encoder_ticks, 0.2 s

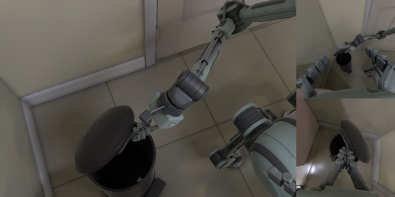R joints 6 39 -14 123 21 -84 -143, 542 -291 540, 58 -8 -81, -14 -99 0, 0. L joints 86 47 -65 110 -60 54 -22, 506 -29 893, 6 -88 -47, -99 -10 7, 116. Torso joints 137. Camera 647 -50 1385, -20 -35 -92, -86 51 0
2111,2496,1894,3450,2288,1093,423,0,3024,2583,1304,3296,1368,2668,1794,116,137

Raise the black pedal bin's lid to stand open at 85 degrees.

2148,2521,1934,3425,2332,1079,404,0,3023,2584,1304,3296,1367,2667,1793,116,138
